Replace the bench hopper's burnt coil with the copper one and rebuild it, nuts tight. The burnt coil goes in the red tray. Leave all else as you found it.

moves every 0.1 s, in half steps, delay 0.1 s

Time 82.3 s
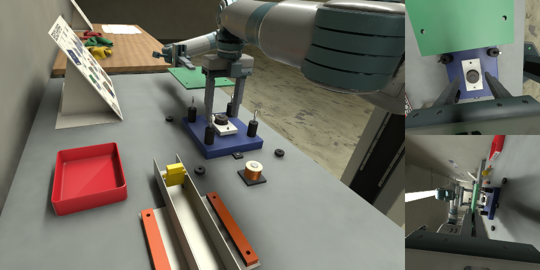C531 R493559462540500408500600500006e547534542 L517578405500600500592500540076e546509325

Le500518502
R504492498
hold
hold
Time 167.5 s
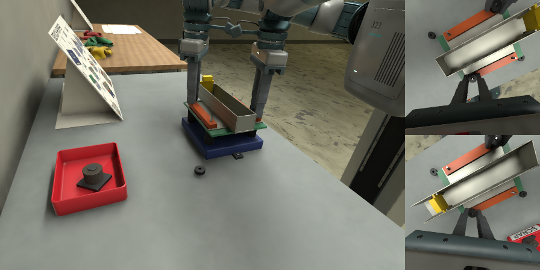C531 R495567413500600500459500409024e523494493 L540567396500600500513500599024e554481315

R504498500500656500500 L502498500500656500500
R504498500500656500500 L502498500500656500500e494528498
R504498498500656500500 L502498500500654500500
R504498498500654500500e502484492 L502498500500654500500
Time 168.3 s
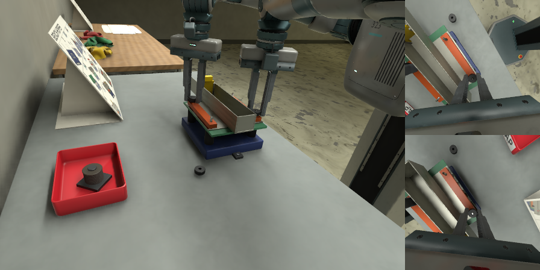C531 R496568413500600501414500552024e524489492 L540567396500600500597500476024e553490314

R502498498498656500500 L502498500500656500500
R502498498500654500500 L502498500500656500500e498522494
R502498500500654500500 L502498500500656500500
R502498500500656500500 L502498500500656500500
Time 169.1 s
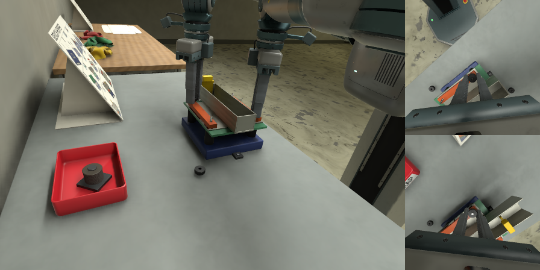C531 R496568413500600500560500580024e525482491 L540567396500600500467500406025e552496313

R502498500500640500500 L502498500500642500500e498516500
R502498500500614500500 L502498500500612500500
R502498502500584500500 L502498500500582500500
R502498502500550500500 L502500500500550500500
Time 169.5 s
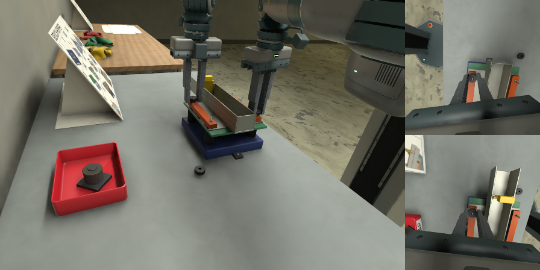C531 R496568413500600500598500521025e526477489 L540567397500600500413500450025e552498313

hold
L502500498500512500500
hold
hold
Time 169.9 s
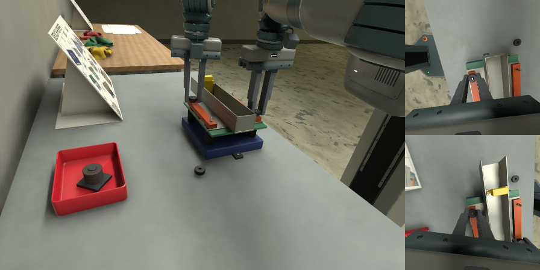C531 R496568413500600500600500507024e526477489 L540567397500600500407500464025e552498313

hold
L502500500500508500500
L502500500500514500500
L502500500500514500500
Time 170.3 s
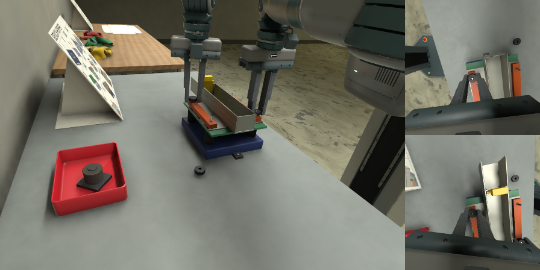C531 R496568413500600500600500507024e526477489 L540567397500600500406500466024e552498313

L502500500500502500510
L502500500500460500509
L502498500500412500500e502490498
L502498500500374500500
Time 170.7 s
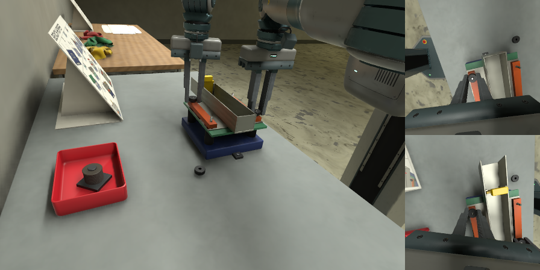C531 R496568413500600500600500506024e526477489 L540567397500600500408500462024e552498313

L502500500500362500500
L502498500500394500500
L502498500500446500481
L502498500500520500500
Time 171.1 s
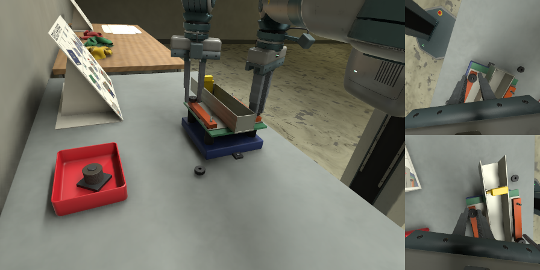C531 R496568413500600500600500506024e526477489 L540567397500600500450500413025e552496313

L502498500500578500500e500504498
L502498500500612500500
L502498500500618502500
L502498500500598502500
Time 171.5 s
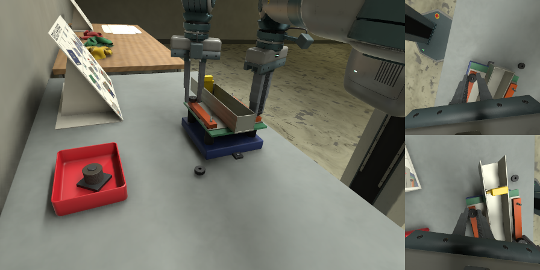C531 R496568413500600500600500506024e526477489 L540567397500600500423500436025e552497313

L502498500500572500500
L502498500500542500500
hold
hold
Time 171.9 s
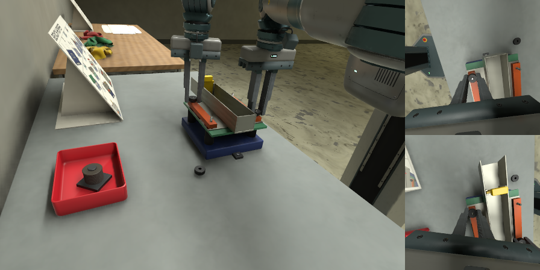C531 R496568413500600500600500506024e526477489 L540567397500600500405500469024e552499313

hold
hold
R502498500502502500518 L502498500500502500518
hold
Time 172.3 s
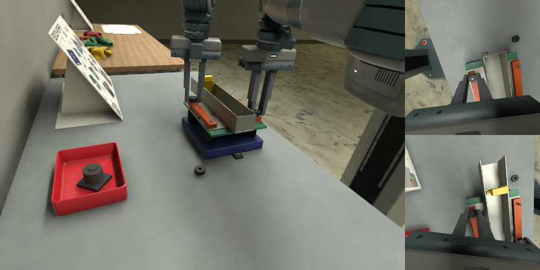C531 R496568413500600500600500506036e526477489 L540567397500600500404500471033e552499313

hold
hold
L502494500
L502472500
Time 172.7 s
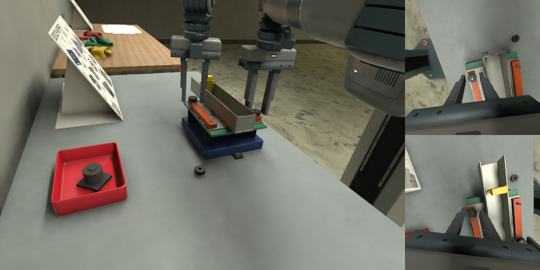C531 R496568413500600501600500505042e526477489 L540567396500600500404500471042e552499313

R502494500 L502446500
R504472500500490500500 L502420500
R506444504498476500500 L502406500500498500500
R517416513498438500500 L500408498500488500500e512440499
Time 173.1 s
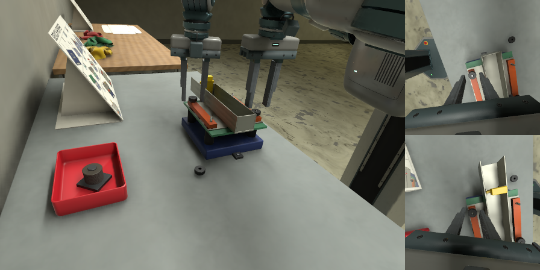C531 R496565413500600500600500509042e527476489 L540557396500600500404500471042e553493313

R529400529500402500500 L494418490500472500500
R548406548500374500500 L477446475498436500500
R565420563500362500500 L458472456498398500500
R578448577500358500500 L443496440500370500500e524486461
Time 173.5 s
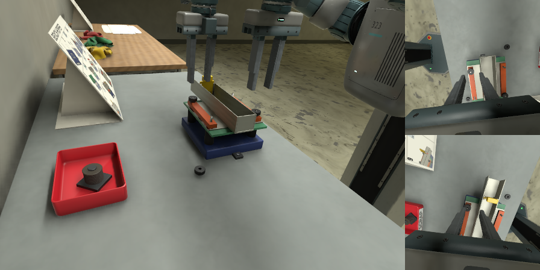C531 R502550419500600500578500563042e530471499 L537547393500600500416500446042e555485311

R586472584500356500500 L435510435500356500500e524492459
R588498588502356500500 L435518433500350500500e522494463
R590520588502354500500 L435522433500348500500e519498469
R586544584502354500500 L435526433498348502500e517500471
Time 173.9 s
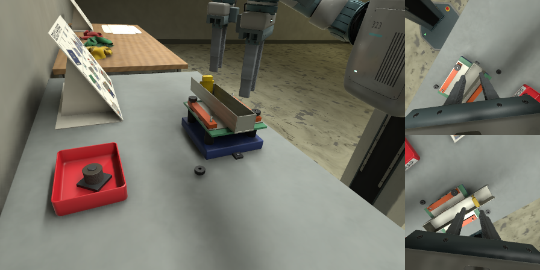C531 R515548432499600500510500599042e534474515 L526550383501600500480500402042e559484305

R580564579502354498500 L435528433498348502500e515506473
R569582567502356498500e513568569 L437530433498348502500e511506479
R559596557502356498500e509574558 L437532435500348502500e511506481
R546608542500356498500e504578542 L437534435500348502500e507508486
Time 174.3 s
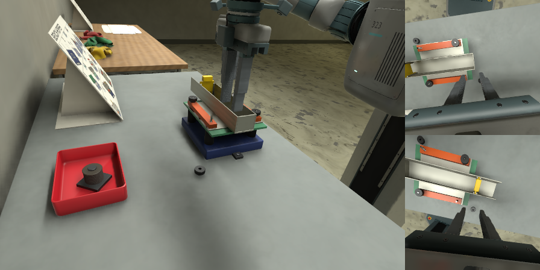C531 R526560444499600500436499577042e537484527 L516555373500600500559500419042e561484301

R535614530500358498500e497580528 L439536435500348502500e504510490
R525608519500376500500 L441540439500350500500e500514494
R515594511500402500500 L445546442500358500500e498518496
R508562506500438500500 L462556458500390500500
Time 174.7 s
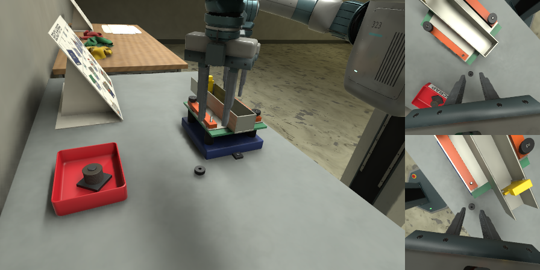C531 R530577448500600500402500518042e536495531 L506561363501600501599500488042e562486299

R504532502 L479564473498428502500
L491570488498462502500
L500574496
L500574500
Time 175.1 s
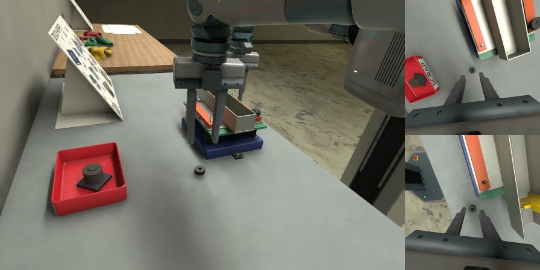C531 R530581448500600500400500504042e536498531 L503572360500600500598500520042e561491299

L502568500500500500500e490536504
L502548500
hold
hold
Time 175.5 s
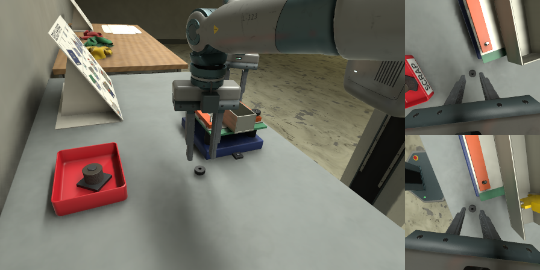C531 R530581448500600500400500504042e536498531 L503581360500600500598500520042e560495299

hold
hold
R502518500 L502518498
R502538500 L502538498
R504554500 L502554498
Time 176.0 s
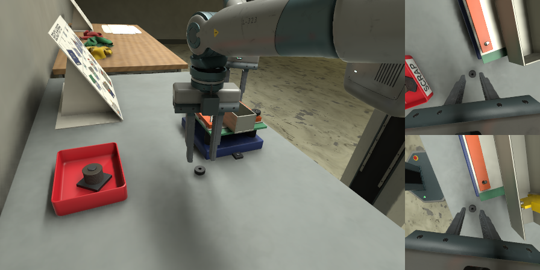C531 R530582448500600500400500504042e536499531 L503582360500600500598500520042e560497299

R502556500 L502556500
R502540498 L500542500
R502524500
hold
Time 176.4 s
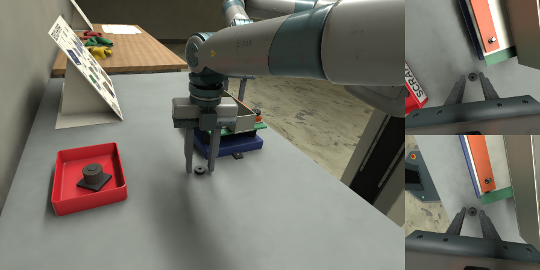C531 R530591448500600500400500504042e535504530 L503591360500600500598500520042e559501299

hold
hold
R502498500
R502498500500500500472 L502498500500500500472
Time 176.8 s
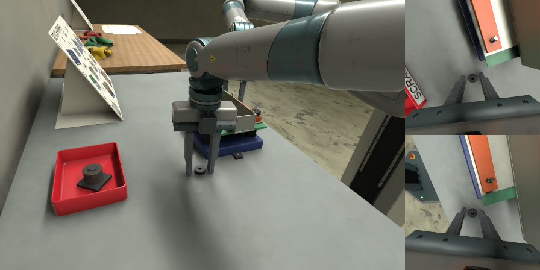C531 R530591448500600500400500504042e535505530 L503591360500600500598500520042e559501299

hold
hold
hold
R502494498 L502494500
R502470498 L502472500
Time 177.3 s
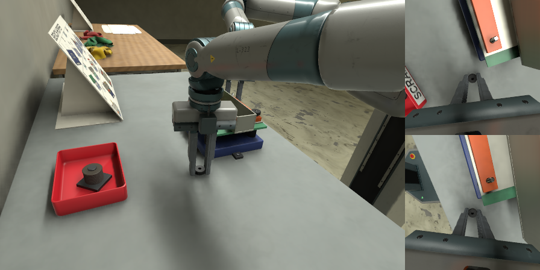C531 R530591448500600500400500504025e535504530 L503591360500600500598500520025e559501299

R502444498500492500500e502466498 L502444500500498500500
R502426496500454500500e504454500 L504424502500484500500
R502422492500410500500e502452496 L504416504500466500500e506452502
R501428486500374500500e500460490 L507424512500430500500e502454508
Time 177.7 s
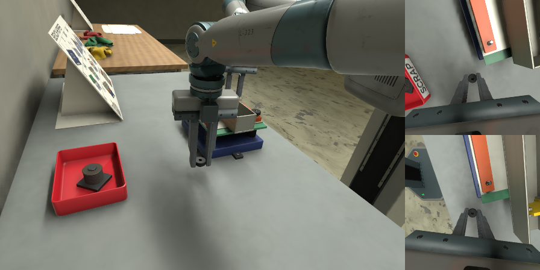C531 R530582448500600500401500485025e536499531 L503582360500600500596500527025e560496299

R499432480500358500500e495464482 L507434522500396500500e499452516
R497436474500354500500e491470476 L509442530500370500500e495454524
R497438468500352500500e489474470 L510446534500358500500e495454524
R496440464500350500500e486478467 L510448536500356500500e495454526
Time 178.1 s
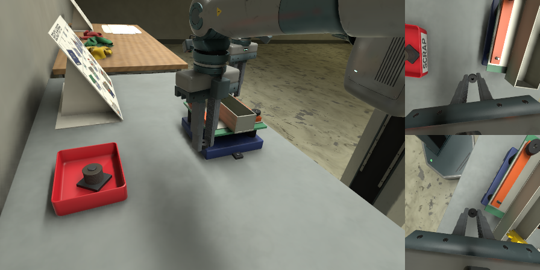C531 R530572444500600500440500420025e535493528 L504572364500600500563500578025e560488301

R496442460500350500500e484480463 L512450536502354500500e495452528
R494446458500350502500e482484459 L512450536502354500500e495452532
R494448454500350502500e482486455 L512450538502354500500e496448534
R494450452500348502500e480490451 L512450540500352500500e498448536
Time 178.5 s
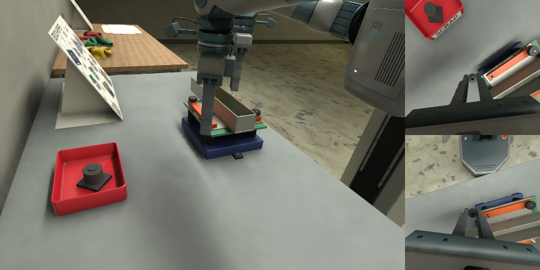C531 R529563438500600500518500402025e533490522 L505564370500600500489500599025e560480306

R494452448500346500500e478492447 L512450540500350498500e498446540
R494462446500350500500e478500447 L512450542500346500500e500444542
R494476448500358500500e478508447 L512450542502346500500e504440544
R496502458500388500500e480518457 L514452543502346500500
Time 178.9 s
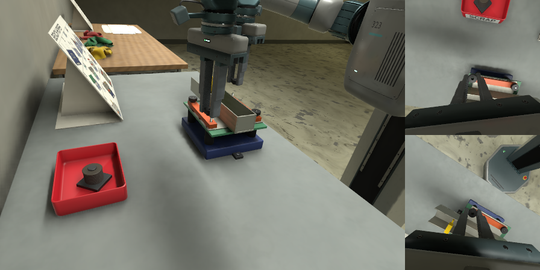C531 R527557430501600500584500446025e529489514 L507557376500600500419500559025e560470312

R497528474500430502500 L514454545502346500500
R501538488 L512478540500372500500
R502530498 L509512528500412500500
L507544514500452500500
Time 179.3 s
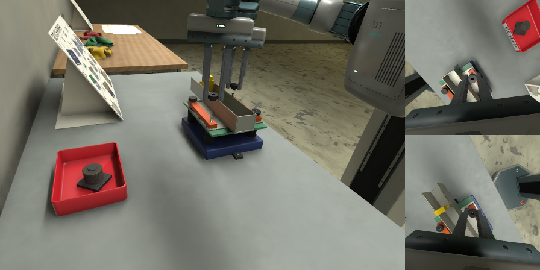C531 R527561426500600500596500473025e527492511 L508553382500600500400500491025e561462319

L504562504
R502500498 L502554500
L502534500
hold
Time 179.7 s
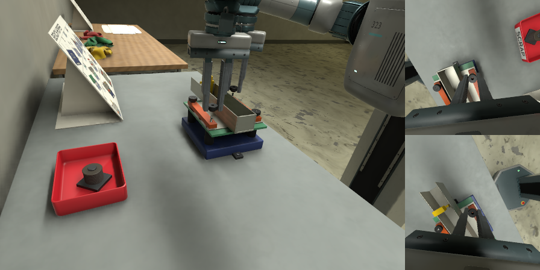C531 R527562426500600500596500474025e527493511 L508561383500600500402500482025e558466319

hold
L502500500500498500500
hold
hold
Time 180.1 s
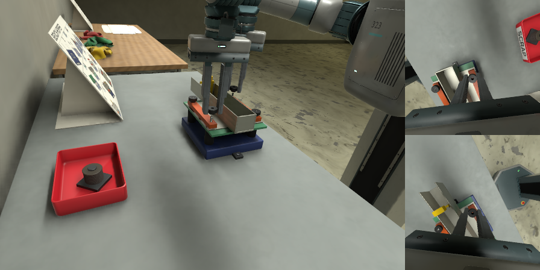C531 R527562426500600500596500473025e527493511 L508562383500600500402500481025e558466319

hold
R502500500 L502500500
R502506500 L502504500
R502510500 L502510500
R502512500 L502512500
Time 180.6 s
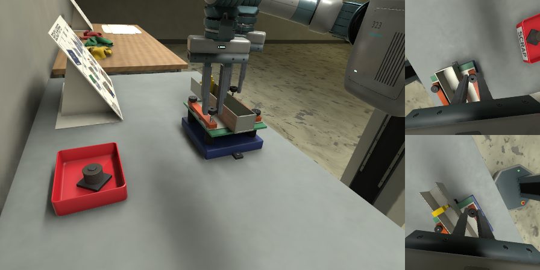C531 R527563426500600500596500473025e527493511 L508563383500600500402500481025e558467320

R502512500 L502514500
R502512500 L502512500
R502512500 L502512500e494506506
R502514500 L502512500
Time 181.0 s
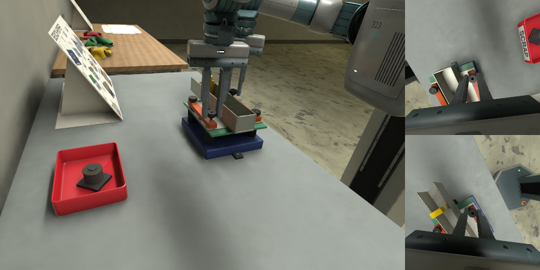C531 R527565426500600500596500473025e527495511 L508565383500600500402500481025e557468320

L502510500
hold
R502502500
hold
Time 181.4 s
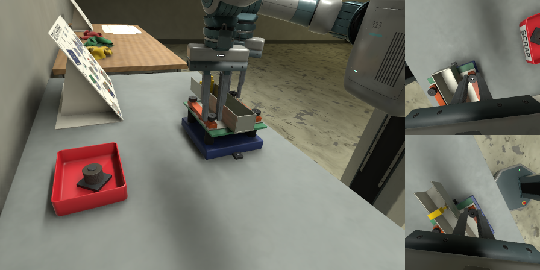C531 R527567426500600500596500473025e527496511 L508567383500600500402500481025e557468320

hold
R502500500500550500500 L502498500500548502500
R502500500500598500500e500496498 L502500500500598502500
R502500500500638500500 L502500500500638502500e491540482
R502500500500652500500e502484500 L502500500500652502500
